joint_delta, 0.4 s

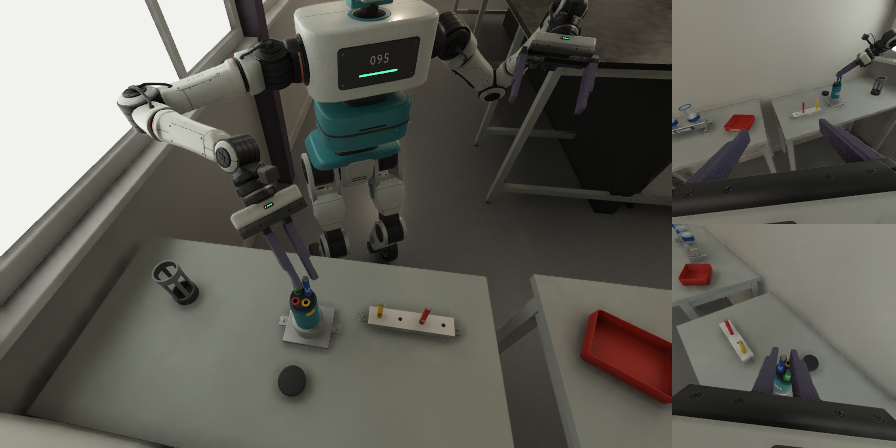R joints 77 78 -77 120 -114 49 30, 551 -297 981, 70 23 -68, 32 -95 1, 22. L joints -13 47 65 134 -72 89 -14, 352 331 1113, 70 -57 -42, -62 -78 2, 128. Torso joints 336. Base. Camera 842 -303 1487, -61 15 -78, 29 96 -4

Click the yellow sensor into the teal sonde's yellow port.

R534510504522520535511500 B500500500
